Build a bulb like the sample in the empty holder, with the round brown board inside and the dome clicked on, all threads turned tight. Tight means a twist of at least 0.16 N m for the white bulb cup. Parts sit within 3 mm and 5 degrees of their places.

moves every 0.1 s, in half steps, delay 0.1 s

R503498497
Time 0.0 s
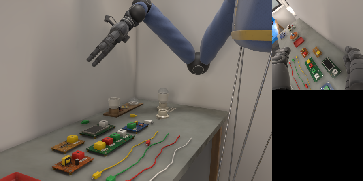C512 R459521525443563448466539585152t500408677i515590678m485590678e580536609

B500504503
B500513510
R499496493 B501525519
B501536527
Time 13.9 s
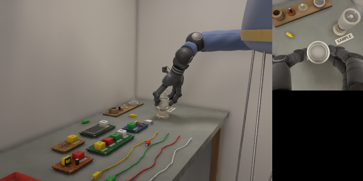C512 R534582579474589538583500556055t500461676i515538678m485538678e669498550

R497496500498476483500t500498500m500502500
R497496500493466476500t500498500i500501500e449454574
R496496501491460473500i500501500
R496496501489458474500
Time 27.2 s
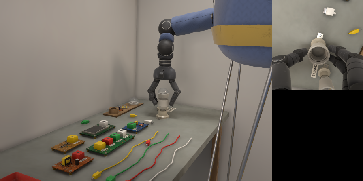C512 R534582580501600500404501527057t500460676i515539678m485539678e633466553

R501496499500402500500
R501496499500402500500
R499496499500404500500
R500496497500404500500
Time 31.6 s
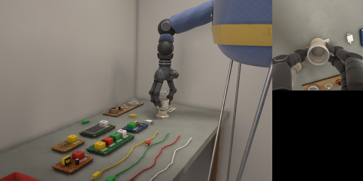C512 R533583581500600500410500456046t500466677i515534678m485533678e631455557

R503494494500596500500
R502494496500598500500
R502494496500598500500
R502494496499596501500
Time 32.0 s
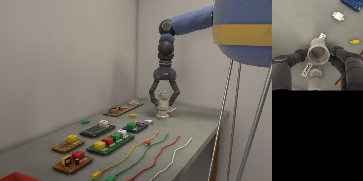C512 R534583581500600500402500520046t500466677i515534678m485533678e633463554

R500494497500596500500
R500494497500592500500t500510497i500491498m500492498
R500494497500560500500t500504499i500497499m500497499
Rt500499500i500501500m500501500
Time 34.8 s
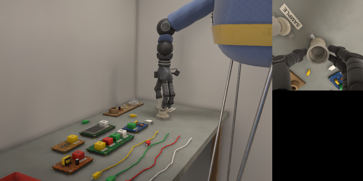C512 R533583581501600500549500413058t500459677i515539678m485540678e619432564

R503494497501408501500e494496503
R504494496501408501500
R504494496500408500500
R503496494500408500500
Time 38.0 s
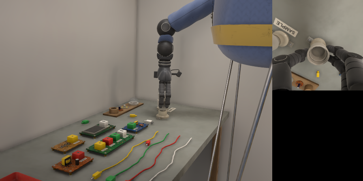C512 R533583581500600500484500401045t500466676i515534678m485533678e622436563

R504494496500592500500
R504494496500594500500
R504494496499596501500
R503494494499596501500
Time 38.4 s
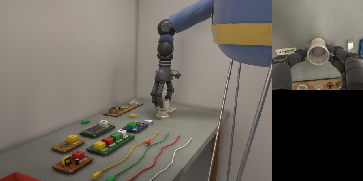C512 R533583581500600500423500437045t500466676i515534678m485533678e627444561

R503494494500596500500
R503494494500598500500
R502494496500598500500e513546485
R502494496499596501500
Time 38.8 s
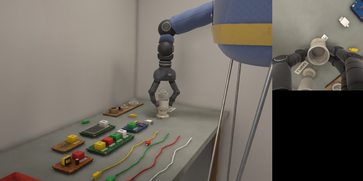C512 R534583581500600500400500497045t500466676i515534678m485534678e630453558

R502494496499596501500
R502492496500594500500
R500494497501588501500e502522493
R500494497501582501500t500512497i500490498m500491498
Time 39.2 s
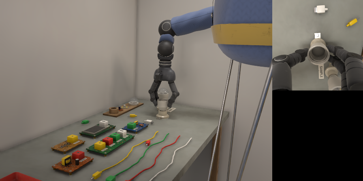C512 R534583580500600500429500571046t500466676i515534678m485534678e633463554

R500492497500554500500t500505499i500496499m500497499
R501492499500520500500t500499500i500501500m500501500
R501494499t500498500i500502500m500502500
Rt500497500i500503500m500503500
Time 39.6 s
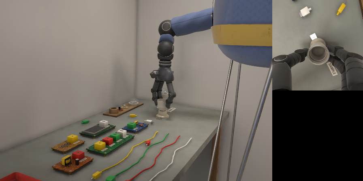C512 R533583580500600500448500586049t500464677i515536679m485535678e633465553

Ri500503500m500503500
hold
Rt500499500i500501500m500501500
R500496497500498500500t500497500i500501500m500502500
R502496496500466500500t500497500i500502500m500502500
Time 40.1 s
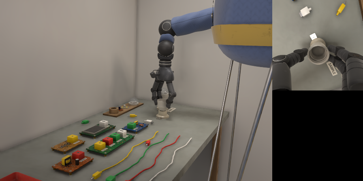C512 R533583580500600500448500585054t500462677i515538679m485538678e633465553

R503496497500426500500t500497500e494464514
R501496499500408500500
R501496499500404500500
R501496499500404500500
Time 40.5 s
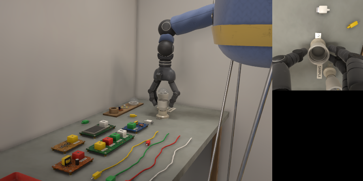C512 R533583580500600500411500545059t500459677i515540679m485539678e631458556

R504496499501402501500
R503496497500402500500
R503496497500404500500e476450518
R500496497501404501500
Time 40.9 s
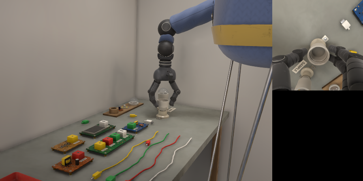C512 R534583581500600500404500472059t500459677i515540679m485539678e628448560

R503496497500404500500
R501496499500404500500
R500494500501410501500e483474508
R500494497501428501500e494492503
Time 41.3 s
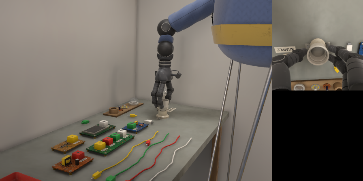C512 R533583581500600500456500410059t500458677i515540679m485539678e622436563

R504496496500444500500e491494503
R504496496500448500500
R501494499500450500500
R504494496500456500500e486480508
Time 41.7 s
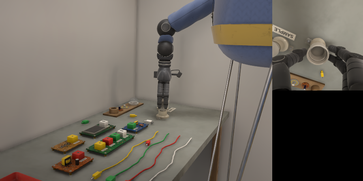C512 R533584581500600500496500400059t500459677i515540679m485539678e619432565

R500492497501462501500
R506498494500464500500e467460512
R506494497500464500500e450438517
R501490499500464500500e469460511
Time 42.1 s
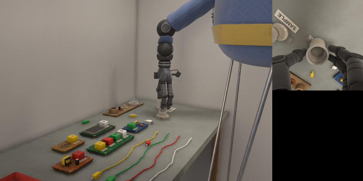C512 R533583581501600500526500403059t500458677i515540679m485539678e614426566

R503494497501462501500e482480504
R504496496501440501500
R503494494500414500500
R503494494500408500500
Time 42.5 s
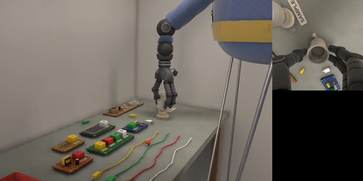C512 R533583581500600500560500420059t500458677i515540679m485539678e611421567

R499496496500414500500
R502496496500418500500e465474503
R503496494500412500500
R503496494499404501500t500502500i500498500m500498500
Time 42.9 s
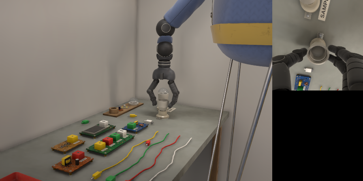C512 R533583581501600500597499475059t500458677i515540679m485539678e601412568

R500494497499400501500t500505500i500494500m500495500
R502496496501396501500t500505500m500495500
R503496494501422501500t500505500i500494500m500495500
R502496496500468500500t500501500i500498500m500499500
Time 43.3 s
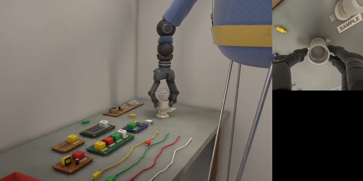C512 R533583580500600500587500549051t500463677i515537679m485535678e589402569

R501496499500494500500t500504499i500495499m500497499
Rt500509497i500491497m500494498
Rt500513496i500488496m500490497
Ri500489497m500491498
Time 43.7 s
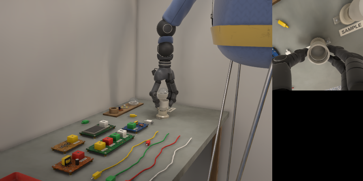C512 R533583580500600500583500555046t500465676i515535678m485533677e586400568

R500494497t500513497i500488497m500490498
R503490497i500488498
hold
Rm500491498
hold
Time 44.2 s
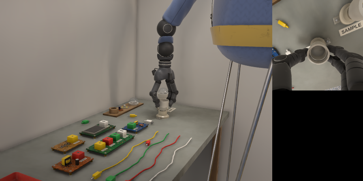C512 R533583580500600500583500555046t500465676i515535678m485532678e587400568

R500492497
R500492497500510500500
R500492497500548500500
R501492499500586500500
R503492500500600500500
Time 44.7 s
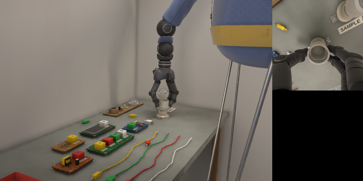C512 R533583580500600500591500541046t500465676i515535678m485532678e590402568

R503492500500602500500
R503492500500602500500
R504492502500602500500
R506492500501602499500
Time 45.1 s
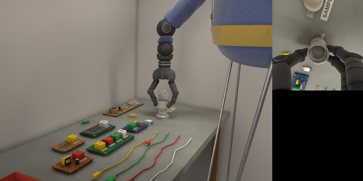C512 R533583580500600500593500464046t500465677i515534678m485532678e603413568

R506492500501600499500
R508492500500598500500
R510492499500596500500
R509492497501594499500
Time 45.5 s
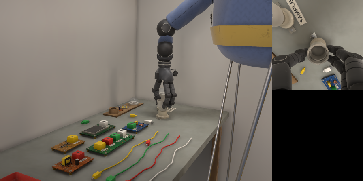C512 R533583581499600500533500406046t500465677i515534678m485532678e614424566

R509492497500594497500
R510492496499594499500
R510492496500594500500
R509492495500592500500
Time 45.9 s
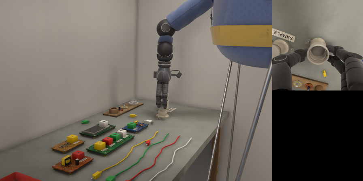C512 R533583581500600500462500408046t500465676i515534678m485532678e615426566

R509492495500592500500
R510494493500594500500
R509494492499594499500
R506492492497594500500
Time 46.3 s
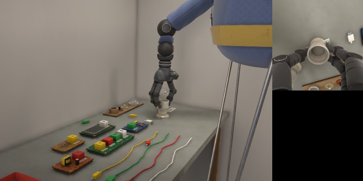C512 R533583581500600501410500456046t500465676i515534678m485533678e616426566

R506494492499594501500
R506494492500592500500
R504492490500592500500
R503494492500594500500
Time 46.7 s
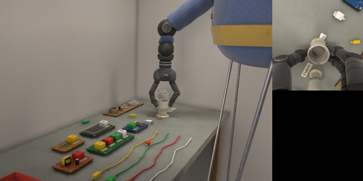C512 R534584581500600500404500527046t500466676i515535679m485533678e616426566

R502494493499584501500
R502492493499570501500
R502494493500554500500
R502494496500542500500
